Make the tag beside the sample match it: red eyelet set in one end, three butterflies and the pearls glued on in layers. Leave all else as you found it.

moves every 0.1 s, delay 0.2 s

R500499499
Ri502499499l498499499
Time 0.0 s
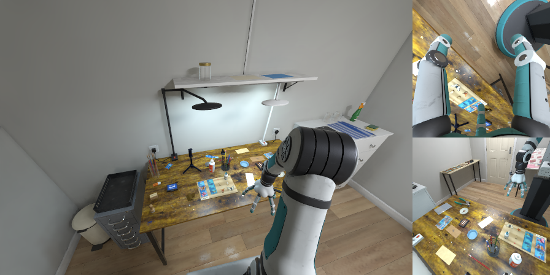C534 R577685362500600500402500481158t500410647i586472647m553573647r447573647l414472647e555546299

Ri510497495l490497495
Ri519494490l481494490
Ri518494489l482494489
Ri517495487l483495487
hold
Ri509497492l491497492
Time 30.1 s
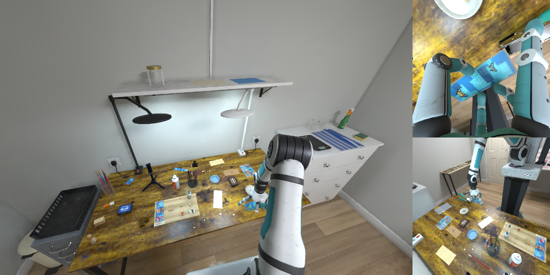C534 R582717372508600496526494404050t500467635i605466636m519527634r481527634l395466635e562567325

hold
R496503500
R493508500500501501500
R492515501501501501500
R493519502
R497522502
R501522503
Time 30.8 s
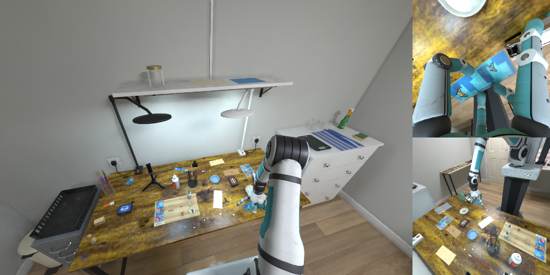C534 R580722372507600497525495403050t500467635i605466636m519527634r481527634l395466635e561571329

R505519503
R508515502
R511510502
R513506501
R515502502
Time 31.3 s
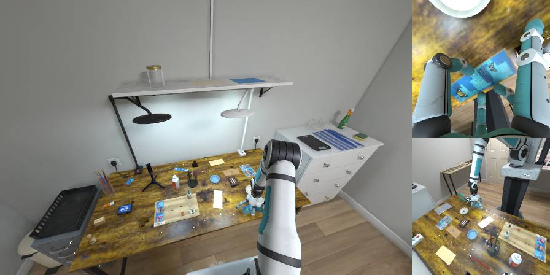C534 R582733374507600497525495403050t500467635i605466636m519527634r481527634l395466635e564579333

R516499502
R516498502
R516498502
R513498501
R510499501
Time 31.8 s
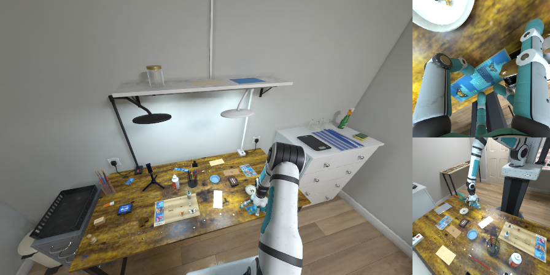C534 R590734376507600497525495403050t500467635i605466636m519527634r481527634l395466635e569581333

R506500500
R504500500
hold
hold
hold
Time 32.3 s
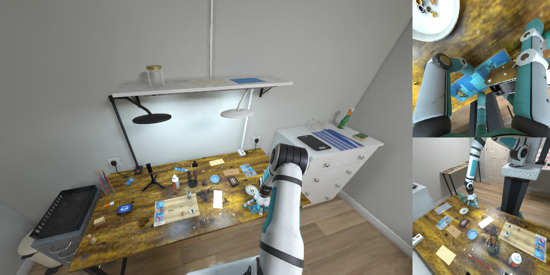C534 R594734376507600497525495403050t500467635i605466636m519527634r481527634l395466635e571582333

R501499499
Ri504499497l499500500
Rt500501500m501500501r500499500l497499499
Rt500500501m502501502r499501502l495499496
Rt500498502i504499497m502502503r498502503l494498495
Ri504499497m502502503l496499496
Rt500498501i504498496l496499496
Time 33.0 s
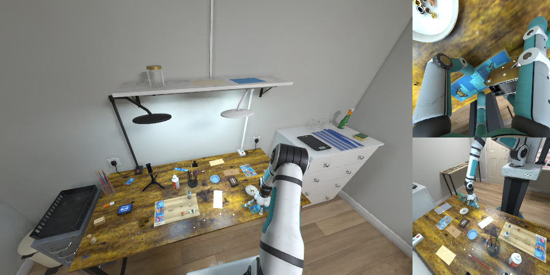C534 R594734376507600497525495403052t500466636i609465633m520528636r480528636l392465634e571582333

Rl496499496
Rt500499499i503499497l498499498
hold
Rt500499500
Rt500500501l496499496
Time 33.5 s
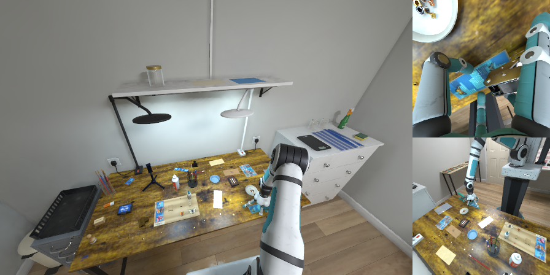C534 R594734376507600497525495403055t500464636i611464631m521529637r479529637l391465633e571582333

Rt500499503m501501502r499502502
Rt500498504m502503504r498503504
R500498499t500499502m501501501r499501502l498499498
R500497499t500496504m502503503r498503504
R500495499m502502503
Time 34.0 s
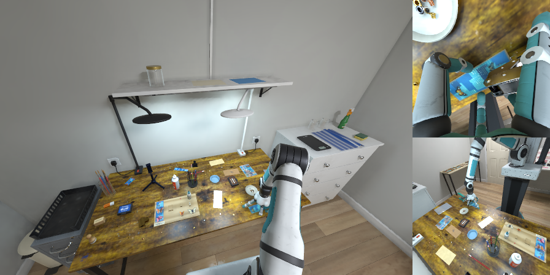C534 R594734376507600497525495403060t500462640i612464630m522531640r478531640l391465633e571582333

R500493499l496499496
R499489499
R499483500
R499476502l498499498
R499477503
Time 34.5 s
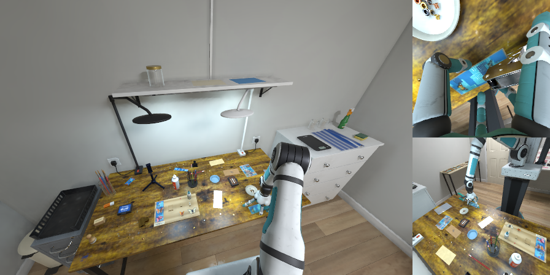C534 R594728377507600497525495403066t500458643i612464630m524533643r476533643l391465633e570578331

R499482503
R499490501l496499496
hold
hold
R504490500500496501500t500499502m501501502r499501502l498499498
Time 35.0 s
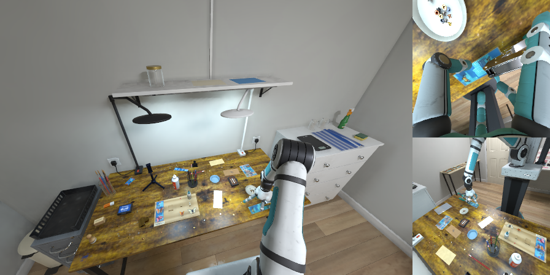C534 R594721378507600497525495403066t500458643i612464630m524533643r476533643l391465632e568573328

R510480501500491501500m501502502
R521472503500482501500t500499502r499501502
R531470505499473502500l496499496
R538474507499467502500
R540481507499465502500
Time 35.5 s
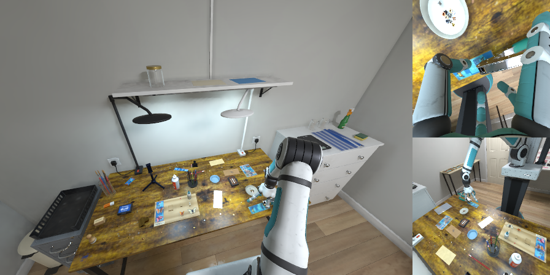C534 R602711380505600498549495413070t500457645i612464630m525535645r475535645l391464633e571569323

R540487507499464502500
R540490506499464502500
R540493506500464502500
R540495506500464502500
R540498507500464501500
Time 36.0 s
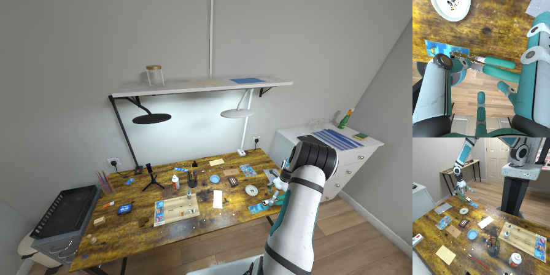C534 R626704384502600499595498469070t500457645i612464630m525535645r475535645l391465632e580573321

R538502507501466501500
R529505505501473501500
R520506502501482500500
R509503501501491500500
R502500500500497500500
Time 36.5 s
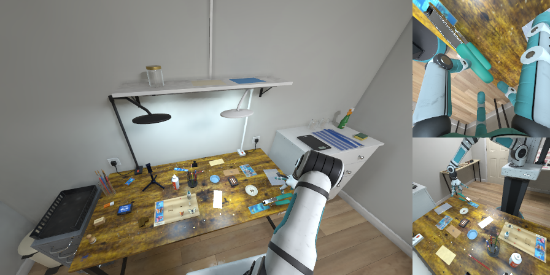C534 R641706387500600500599500517070t500457645i612464630m525535645r475535645l391465632e589583322

hold
hold
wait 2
R499498498
hold
hold
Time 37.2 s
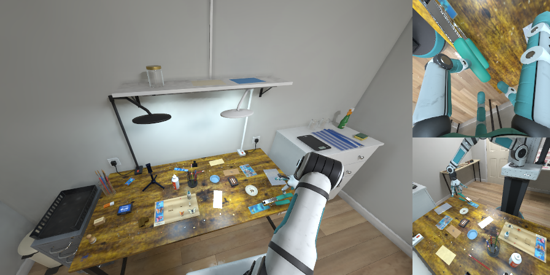C534 R641706387500600500598501518070t500457645i612464630m525535645r475535645l391465632e590584323

hold
R501502500
R502506500
R504510500
R505513501
R505516500
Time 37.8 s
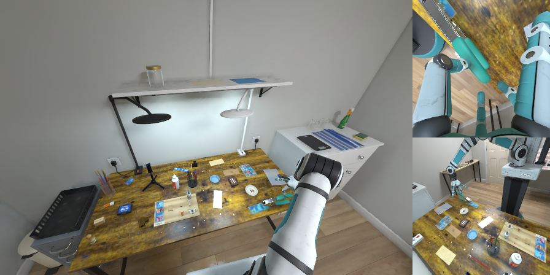C534 R643710388499600500598501518070t500457645i612464630m525535645r475535645l391465632e591586323

R505516500
R504516499
R502514500
R501512500
R500511499
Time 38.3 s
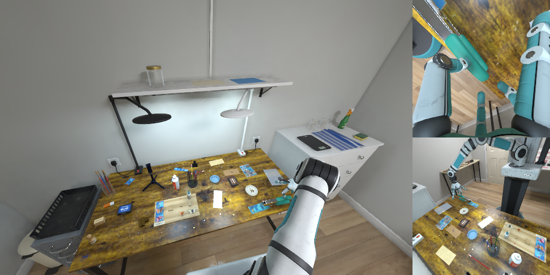C534 R645717388499600500598501518071t500456645i612464630m525535645r475535645l391465632e594594325

R499514498
R499517498500500498500
R500521498t500501502
R500523498
R500525497
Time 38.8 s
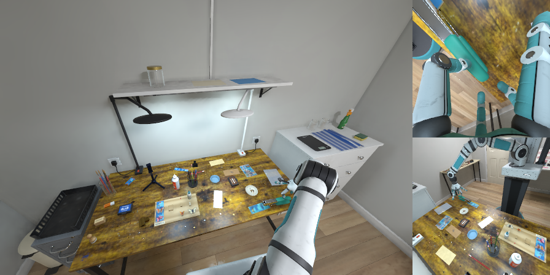C534 R646719390497600500598503518070t500457643i612464630m525535645r475535645l391465632e595596327

R501525496t500500504
hold
R500518496t500497505
Rt500496504
R500519496t500495504
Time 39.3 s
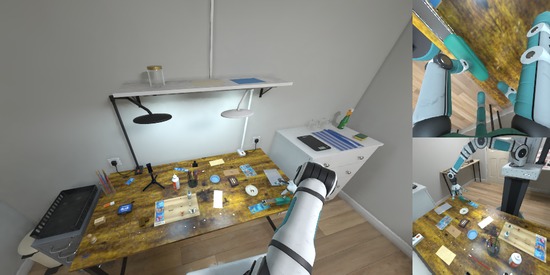C534 R646721390496600501598504517068t500460644i612464630m525535645r475535645l391465632e596598327

R500519496t500494504
R500515496
R500510495t500493504
R499501496t500493504
R498492497
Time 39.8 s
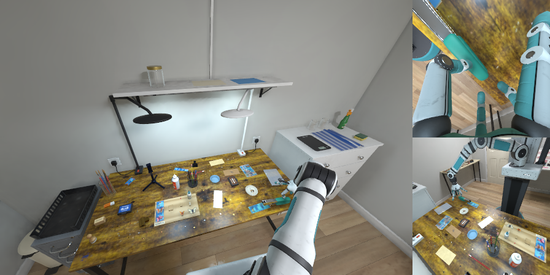C534 R646720389496600500598504517069t500459645i612464630m525535645r475535645l391465632e596598326

R496484498t500493502
R494478498
R492477497
R491478497t500496500
R492482498
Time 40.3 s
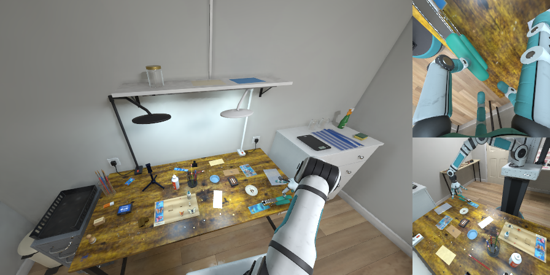C534 R644712388499600500598501518072t500455648i612464630m525535645r475535645l391465632e592589324

R492487498500501499500t500502498i501499499m499498498r501499498
R489489497500506499500t500507494m497496494r503496494
R484490496500513499500m497496495
R474492495501523499500t500504496
R466495493501531499500t500503500m499499500r501499500
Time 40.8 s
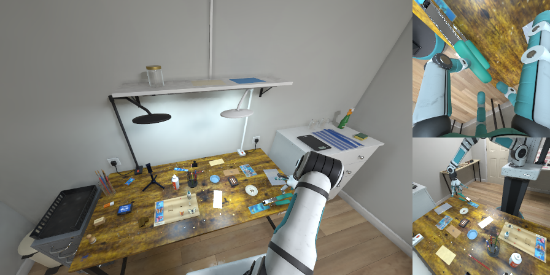C534 R637705386501600500600499504062t500459642i612463629m522531640r478531640l391465632e588581322

R461498492501535499500t500503498r500500499l498499498
R460501492501536498500t500502498r500500499
R461505492502536498500r500500499
R461507492502536499500m500500499l496499496
R461510492502536499500r500500501
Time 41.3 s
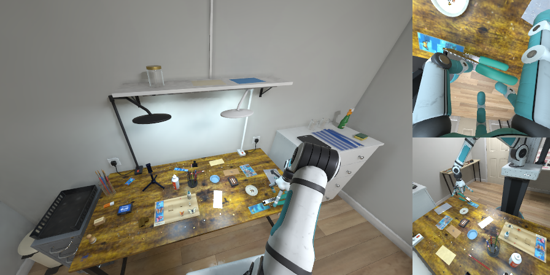C534 R617706383505600501581497442059t500462640i613463629m522530640r478530639l391464633e578571321

R461513492503536499500
R462521492503535499500
R466526493503532499500
R475526494502523499500
R485522496501514500500
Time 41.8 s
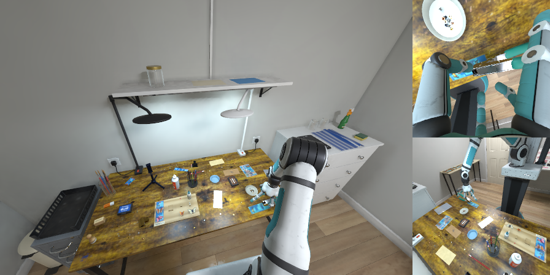C534 R599715380508600502536499407059t500462640i613463629m522530639r478531640l391465632e570570324

R494512498
R498504498500502500500
R500499499
hold
hold
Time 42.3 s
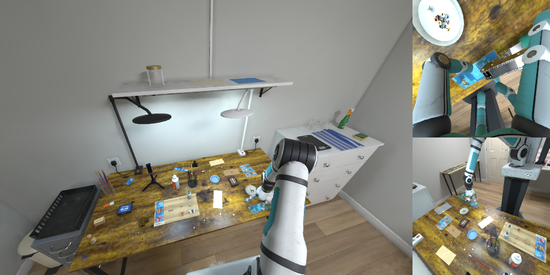C534 R595721379508600502524500403059t500462640i613463629m522530639r478531640l391465632e569573327

hold
hold
R501500499
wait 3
R500503499
R500507498
R500512497
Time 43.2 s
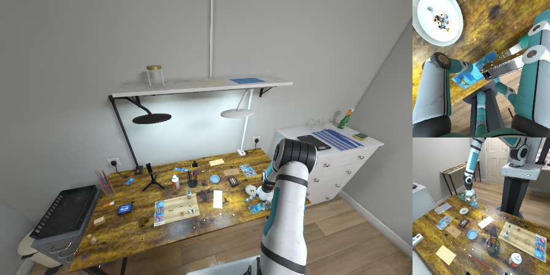C534 R596722379508600502524500403059t500462640i613463629m522530639r478531640l391465632e569573328

R500516496
R500516496
R500514497
R500511498
R500509498
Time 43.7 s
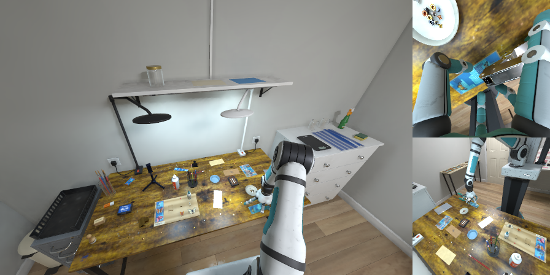C534 R596730377508600502524500403059t500462640i613463629m522530639r478531640l391465632e571578330

R500506499
R500504499
hold
hold
Rt500502498m499499498r501499498
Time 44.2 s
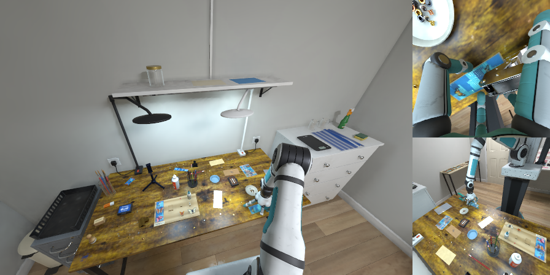C534 R596733377508600502524500403058t500463639i613463629m522530639r478530639l391465632e572581332

Rt500503498m499499499r501499499l497499497
Rt500508496i498501502m497495498r504495498l499499499
Rt500501499i500501500m500499500r500499500l497499497
Rt500503499i499501501m498497498r502497498l498499498
R500500499t500505498i496501503m496495497r504495497l502501501
Rt500507496i494502505m496494496r504494496l505502504
R500501499t500505497i494502505m497496498r503495497l506502505
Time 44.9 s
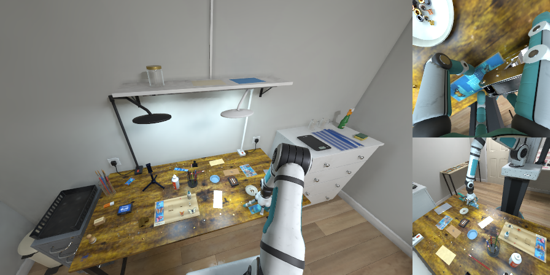C534 R596733377508600502524500403049t500468637i611464631m519526636r481527637l392465633e572581332

Rt500503498i494502505m499498499r501497498l504501503
Rt500501498i494502505m500499499r500498498
Rt500501499i494502504m501500500r500499499
Rt500500499m501501500r499500500l499500499
Rt500499501i499500500l498499499
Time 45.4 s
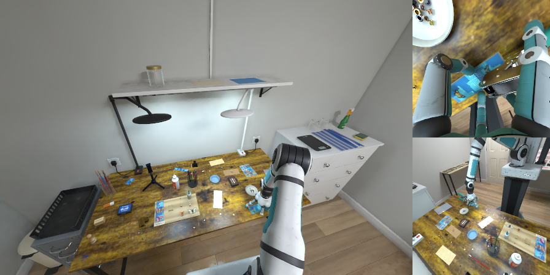C534 R596734377508600502524500403049t500467636i602467638m518526636r481527636l398467638e572581332

Rt500500499m501500499r499499499l498499498
Ri504499498l497499498
R500501499i504499497l496499497
Rm500500499r500499499
Rt500501500i504499497
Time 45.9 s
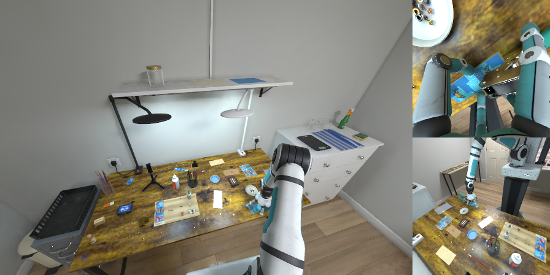C534 R596734377508600502524500403050t500467635i604466637m519526635r480527636l396466637e572581332

hold
hold
hold
hold
hold
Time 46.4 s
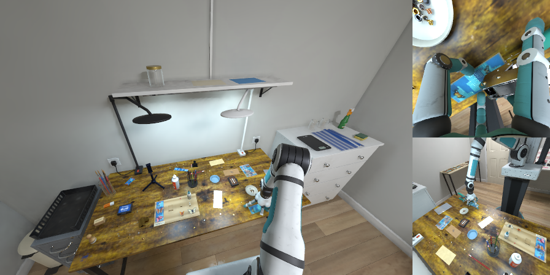C534 R596734377509600502524500403050t500467635i607465634m519527634r480527635l392465634e572582332

R499499499
R498498499
R497498499
R494499498
R489500497
R485501496
